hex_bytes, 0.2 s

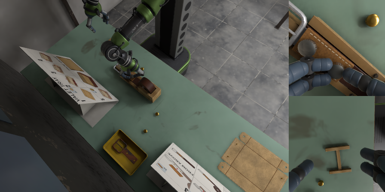R -296 775 755, 1 100 2, 69 -2 73, 69, tips 0 -43 145, 12 42 146, -12 42 146. L -119 869 476, -3 100 1, 99 3 -11, 13, tips 0 16 129, 12 -14 131, -12 -14 131. Base. Camera 903, -6 92 38, 100 6 0

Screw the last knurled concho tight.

8008008008008008007348008008008008008008008008008047FF7C67F87E2482DCD80082A8078007D18088007D5809800800800
